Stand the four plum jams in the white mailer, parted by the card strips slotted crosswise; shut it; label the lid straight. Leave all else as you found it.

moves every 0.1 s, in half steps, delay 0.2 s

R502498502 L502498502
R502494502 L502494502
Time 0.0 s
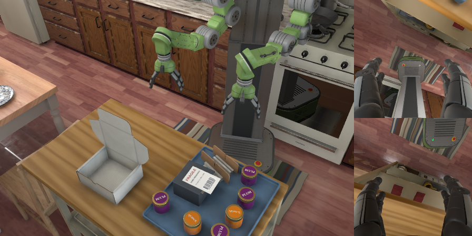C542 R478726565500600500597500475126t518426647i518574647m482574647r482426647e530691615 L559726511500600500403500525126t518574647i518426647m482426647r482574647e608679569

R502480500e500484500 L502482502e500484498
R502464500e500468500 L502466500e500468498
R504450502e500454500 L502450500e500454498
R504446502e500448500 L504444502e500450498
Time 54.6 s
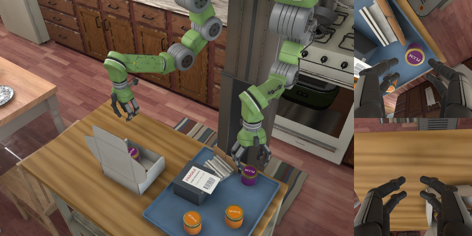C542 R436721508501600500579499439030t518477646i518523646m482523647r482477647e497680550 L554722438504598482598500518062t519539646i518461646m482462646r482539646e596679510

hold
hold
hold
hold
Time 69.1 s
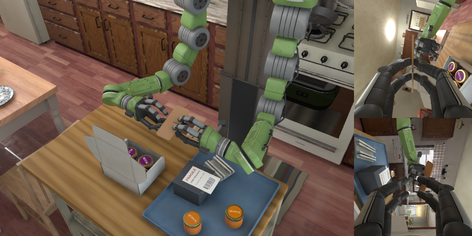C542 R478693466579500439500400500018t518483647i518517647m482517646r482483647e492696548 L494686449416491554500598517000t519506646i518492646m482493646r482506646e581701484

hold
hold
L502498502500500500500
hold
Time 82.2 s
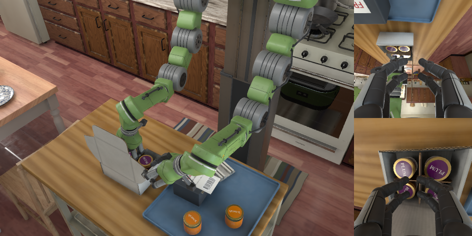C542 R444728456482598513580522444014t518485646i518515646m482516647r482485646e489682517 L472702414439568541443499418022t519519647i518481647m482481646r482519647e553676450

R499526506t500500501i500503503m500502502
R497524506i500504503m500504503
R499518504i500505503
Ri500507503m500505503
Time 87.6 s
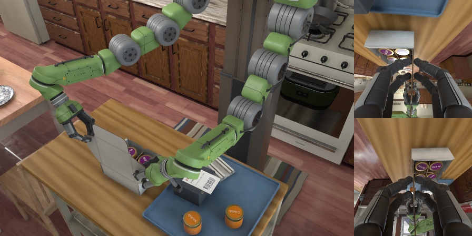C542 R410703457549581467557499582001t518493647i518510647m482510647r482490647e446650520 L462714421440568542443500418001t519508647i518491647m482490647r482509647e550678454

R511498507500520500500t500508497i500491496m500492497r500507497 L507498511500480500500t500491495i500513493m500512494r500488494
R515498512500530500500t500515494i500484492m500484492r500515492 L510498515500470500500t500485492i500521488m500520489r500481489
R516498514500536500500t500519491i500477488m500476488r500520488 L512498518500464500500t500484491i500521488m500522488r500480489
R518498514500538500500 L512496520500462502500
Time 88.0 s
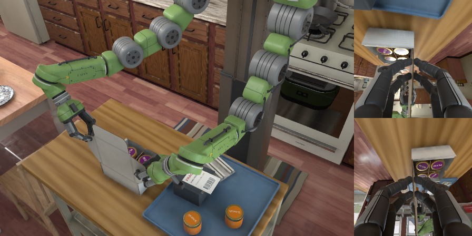C542 R411703458545581463565499576000t518494647i518508647m482509647r482494647e448654522 L462714422436568536451500413000t519507647i518493646m482492646r482506646e552681457

R519496512500540500500m500477488 L510496519500460502500
R517496510500540500500 L508496519500460502500i500520489
R517498508498538500500 L506498519500460500500r500482490
R519498508498538500500 L503498521500460500500
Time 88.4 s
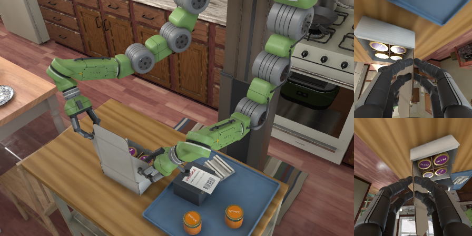C542 R413703460533581451583500555000t518494647i518508646m482508646r482495646e457665529 L463714425429568516477499403000t519507646i518494646m482492646r482505645e559690468

R519498507500540500500 L503498521500460502500
R520498505500540500500 L503496521500460502500
R522498505498538500500 L501496522500460502500
R522498505498538500500 L499498522500460502500
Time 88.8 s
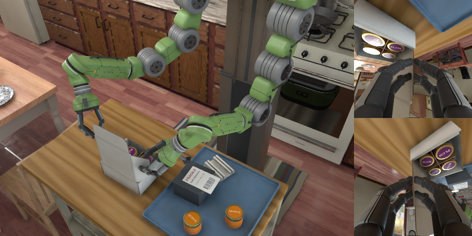C542 R416703461517581444596500529000t518494647i518508646m482508646r482494646e467674534 L464714428427568495506499400000t519507646i518494646m482492646r482506645e564696479

R522498503498540500500 L497498522500462502500
R520498501498540500500 L495498520500462502500
R520498501498538500500 L493498519500460502500
R522500499498538502500 L493498519498460502500
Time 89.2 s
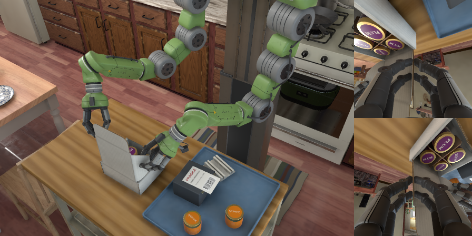C542 R419703462500580440600501501000t518494647i518508646m482507646r482494646e477680539 L463714432430567475534499406000t519507646i518493646m482493646r482506646e568699486

R522500499496540501500 L493498521498460504500
R522500499496540501500 L492498519498460504500
R523500497496538499500 L490498519498460504500
R521500497496538499500 L490500517498460504500
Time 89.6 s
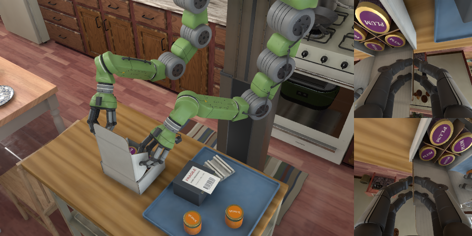C542 R422703462483579441596501473000t518494647i518508646m482507646r482494646e487685542 L462714435439566455559499419000t519507646i518493646m482493646r482506646e568699491

R521500497496538501500 L488500517499460504500
R519500496496534501500 L490500515499464504500
R517500496494528501500 L493500511498472504500
R518504502491516505500 L499504510493482505500
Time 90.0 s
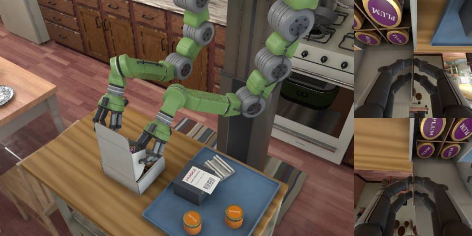C542 R424703462467577446585500447000t519495647i518508646m482507646r482493646e494687545 L460714438453564439579500439000t519507646i518493646m482493646r482506646e562698493

R519508510487506508500 L507506511487492508500
R522512521480500514500 L512512514480498514500
R523516525478498517500 L514516516476502517500
R523520525475498519500 L514518516473502519500
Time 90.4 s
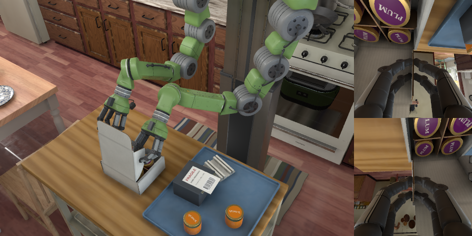C542 R427704463458572445579498439000t519495647i518508646m482507646r482493646e500689549 L460715440457557430585500448000t519507646i518493646m482493646r482506646e560697495

R523522523473500519500 L514520516473500519500
R521524523473500519500 L512522516475500519500
R521526523475498519500 L512522514476500517500
R520528521475498519500 L513524512474500517500
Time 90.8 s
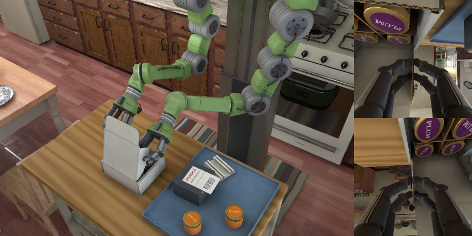C542 R430708468450555433579497439000t519495647i518508646m482507646r482493646e512694562 L462719443451538421585502448000t519506646i518493646m482493646r482506646e569700498

R518530518473500519500 L511524511474500517500
R516528516476500517500 L509522511478500517500
R512524514482500516500 L507518509482500514500
R507516507489500511500 L505512505489500509500
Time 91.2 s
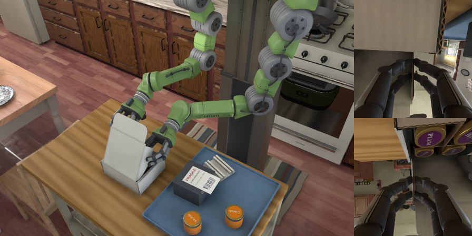C542 R433713472445536425580496439000t519495647i518508646m482507646r482493646e522695572 L464723445447517417585503447000t519506646i518493646m482493646r482506646e573701500

R504506502
L504500501498500500500
hold
Rt500513493i500483492m500484492r500516492
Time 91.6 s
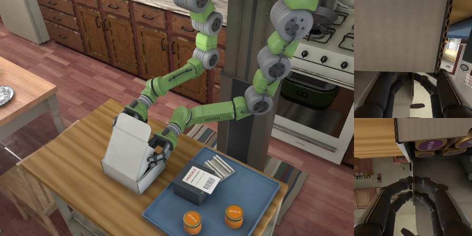C542 R434715474443527423580496440000t519495647i518508646m482507646r482493646e526696575 L464725446447508416584504447000t519506646i518493646m482493646r482506646e572701500

Rt500505498i500494498m500495498r500506498
Rt500499500i500501500m500501500r500499500
Rt500499500i500501500m500501500r500499500
Rt500498500i500502500m500501500r500498500
Rt500498500i500502500m500502500r500498500
Rt500494500i500505500m500506500r500495500
Rt500493499m500505500r500493500
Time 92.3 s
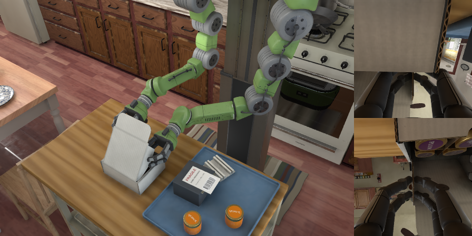C542 R434715474443527423580497440001t519492647i518509647m482509647r482491647e526696575 L464725446446508416584503446000t519506646i518493646m482493646r482506646e573701500

Rt500494499i500503500
Rt500497499r500498500
R507496505500500498500t500497499i500503500m500503500r500498500
R527478522501502490500t500493500i500508500m500509500r500493500
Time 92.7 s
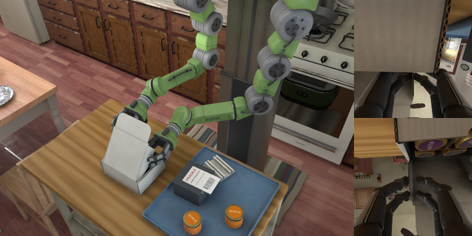C542 R434715473443527423580497440013t519484647i518514647m482513647r482485646e526696575 L464725446446508416584503446000t519506646i518493646m482493646r482506646e573701500

R550458535501504478500t500489500i500514500m500514500r500488500
R566438533501510462500t500485500i500517500m500517500r500484500e521474541
R570424521500516450500t500483500i500519500m500518500r500482500e498482530
R567416513503522444500i500514500m500514500r500486500e472488513 Lt500484492i500519490r500480490
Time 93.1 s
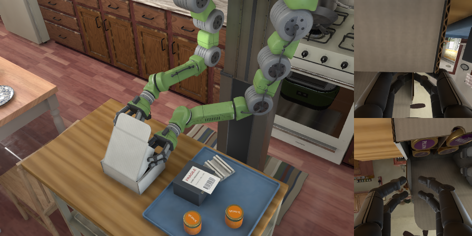C542 R439711477444532424578491439028t519477646i518521647m482521647r482479647e529693579 L464725446447508416585503447000t519506646i518493646m482493646r482506646e573701500

R565414508503524442500
R564414500505528444500
R564414492507530446500
R557412477507532446500
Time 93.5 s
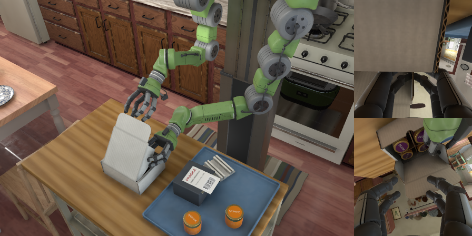C542 R453695481450554432560465428062t519461646i518538647m482538647r482462647e525690583 L464725446447508416585503447000t519506646i518493646m482493646r482506646e572700500

R547412460509534449500e438438385 Le500502500
R532418440510536451500e444414370 Le500504500
R513432427512538453500e449408362 Le500504500
R481470425514540455500e450428373 Le500504500
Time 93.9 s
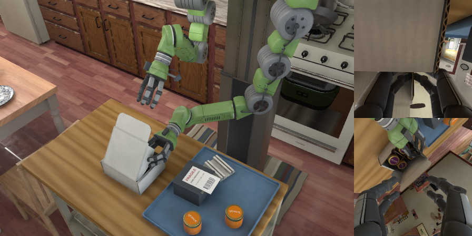C542 R465679477460574445526452416064t519460646i518540647m482540647r482460647e512682566 L464725446447508416585503447000t519506646i518493646m482493646r482506646e572700500

R452510431514542457500e446450388
R432544447515544462500
R426560460517546464500
R427570469518548466500
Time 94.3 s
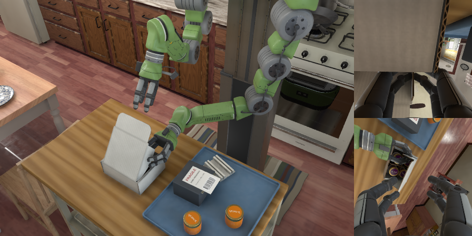C542 R462673462473589464485459410064t519460646i518540647m482540647r482460647e501667539 L464725445447509416585503447000t519507646i518493646m482493646r482506646e572701500

R433568471518546470500
R463554491512530481500
R496538512505512493500
R517530524505502495500
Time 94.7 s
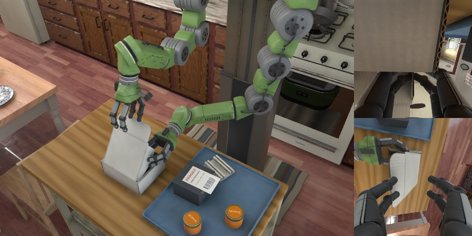C542 R448686455488598484448480417064t519460646i518540647m482540647r482460647e490658525 L464725446447508416585503447000t519507646i518493646m482493646r482506646e572701500

R517530522509500493500
R514536518513500492500
R510540513515498492500
R507546509515498490500t500497501r500498500
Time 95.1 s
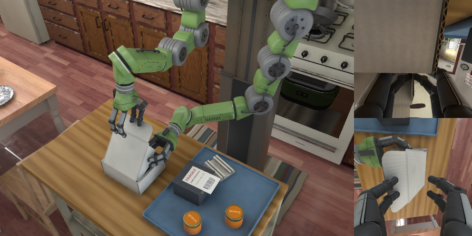C542 R449693458493599490443488419062t519462646i518540647m482540647r482461647e490658526 L464725446447508416585503447000t519507646i518493646m482493646r482506646e573701500

R503548506515500490500t500496501
R502550502513500490500
R498548498513500492500
R497544496511500491500t500501500r500497501
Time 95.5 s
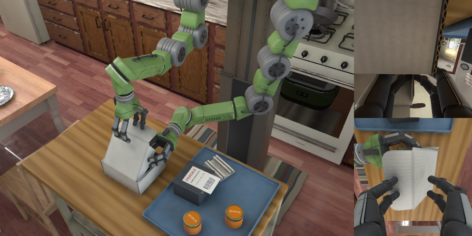C542 R450701460500600501443501418063t519460647i518540647m482540647r482461646e488657524 L464725446447508416585503447000t519507646i518493646m482493646r482506646e573701500

R495536493509500493500r500498501
R495530493509500495500
R497522494506500497500 Lt500487494i500515493m500516492r500485493
R499514496502500498500r500499501 Lt500496498i500505498m500506498r500495498
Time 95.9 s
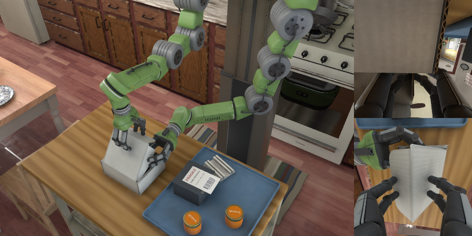C542 R449709459507599510443512418064t519459647i518540647m482540647r482460646e485657518 L464725446447508416585503447000t519507646i518493646m482493646r482506646e573701500

Lt500501500i500499500m500499500r500501500
Rt500501500 Lt500501500i500499500m500499500r500501500
Lt500501500i500498500m500498500r500501500
Rr500501500 Lt500502500i500498500m500498500r500502500
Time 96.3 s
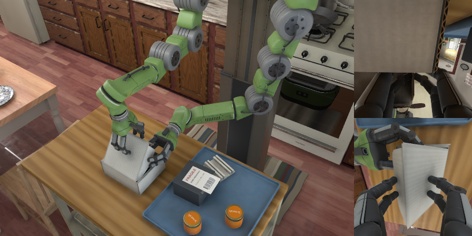C542 R448711458509599513444516419064t519460647i518540647m482540647r482458647e483656515 L464725446447508416585503447000t519508647i518492646m482492646r482507646e573701500

Lt500505500i500495500m500494500r500505500
Rr500502500 Lt500506499i500495500m500493500r500507500
Lt499505499m500493500r500505500
Lt499502499i500497500m500494500
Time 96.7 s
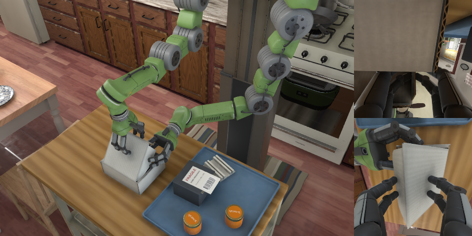C542 R448711458509599513444516419064t519460647i518540647m482540647r482458647e483656515 L464725446447508416585503447006t519512647i518490646m482489646r482510646e573701500

Rr500503500 L505500507t499500500
L526496534t500499501m500496501
L548492563
Rt499501499r500504499 L563490577m500499501
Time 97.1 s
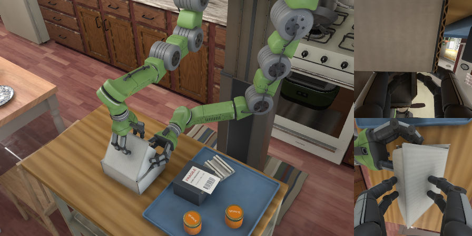C542 R448711458509599513444516419064t519460647i518540647m482540647r482458647e483656515 L465725446446508416584503447014t518516646i518486646m482483646r482515646e573701500

L565490577
Rr500504499 L559492572m500502500
Rt500501500 L550494563m500504500
L535496543
